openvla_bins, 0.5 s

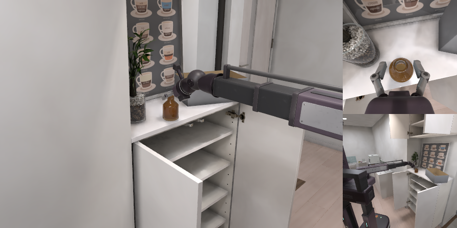R -4 -71 1323, -49 27 83, 81 -19 55, 57. Camera 483, 1 -94 -34

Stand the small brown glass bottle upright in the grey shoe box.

128 128 128 129 128 128 31
